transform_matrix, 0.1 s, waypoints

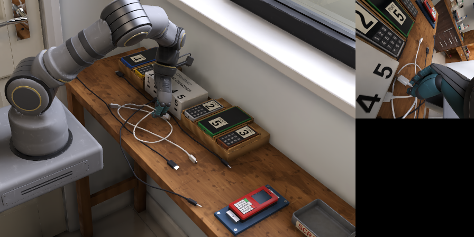R 405 5 842, -10 36 -93, -47 -84 -27, 3, tips 13 32 104, 18 47 105, 3 47 106. Base. Camera -267 -941 1689, 50 63 -60, 81 -59 5
matrix: 0.876 -0.470 -0.104 0.405 -0.407 -0.839 0.361 0.005 -0.258 -0.274 -0.927 0.842; gripper: 0.003; thumb: 0.013 0.032 0.104; index: 0.018 0.047 0.105; middle: 0.003 0.047 0.106
base: 0.000 0.000 0.000

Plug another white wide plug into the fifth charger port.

matrix: 0.906 -0.415 -0.082 0.402 -0.380 -0.883 0.276 0.002 -0.187 -0.219 -0.958 0.846; gripper: 0.004; thumb: 0.013 0.031 0.105; index: 0.018 0.047 0.106
